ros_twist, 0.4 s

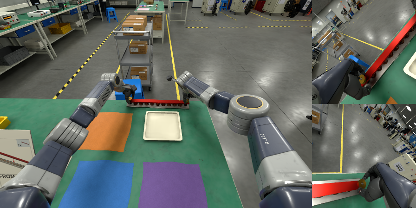R 747 -190 56, 0 0 -100, 80 -60 0, 12, tips 16 27 124, 15 65 125, 7 45 63, -10 43 56, -22 42 51. L 750 157 56, 0 0 -100, -94 34 0, 22, tips 15 -21 124, 15 -72 126, 6 -43 74, -10 -40 66, -22 -39 59. Base. Head 0 43. Camera 119 1 611, 73 0 -68, 0 -100 0

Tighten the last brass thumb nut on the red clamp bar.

right_twist: {linear: {x: 0.000, y: 0.000, z: 0.000}, angular: {x: 0.00, y: 0.00, z: 0.00}}
right_gripper: {position: 0.019}
right_thumb: {thumb_x: -0.006, thumb_y: -0.039, thumb_z: 0.006}
right_index: {index_x: -0.003, index_y: 0.040, index_z: 0.006}
right_middle: {middle_x: 0.000, middle_y: 0.000, middle_z: 0.000}
right_ring: {ring_x: 0.000, ring_y: 0.000, ring_z: 0.000}
right_little: {little_x: 0.000, little_y: 0.000, little_z: 0.000}
left_twist: {linear: {x: 0.000, y: 0.000, z: 0.000}, angular: {x: 0.00, y: 0.00, z: 0.00}}
left_gripper: {position: 0.022}
left_thumb: {thumb_x: 0.000, thumb_y: 0.000, thumb_z: 0.000}
left_index: {index_x: 0.000, index_y: 0.000, index_z: 0.000}
left_middle: {middle_x: 0.000, middle_y: 0.000, middle_z: 0.000}
left_ring: {ring_x: 0.000, ring_y: 0.000, ring_z: 0.000}
left_little: {little_x: 0.000, little_y: 0.000, little_z: 0.000}
cmd_vel: {linear: {x: 0.000, y: 0.000}, angular: {z: 0.000}}
head: {pan: 0.00, tilt: 0.00}
